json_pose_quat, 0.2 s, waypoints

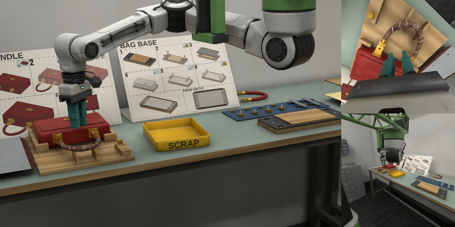R 703 467 88, 0 0 -100, -52 85 0, 22. Base. Camera -758 1048 563, 82 -50 -28, -53 -85 -4
{"arm": {"position": [0.703, 0.467, 0.088], "rotation": [0.003, 0.271, -0.963, 0.002], "gripper": 0.022}, "base": [0.000, 0.000, 0.000]}

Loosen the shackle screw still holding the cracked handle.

{"arm": {"position": [0.716, 0.488, 0.088], "rotation": [-0.001, 0.030, -1.000, -0.001]}}
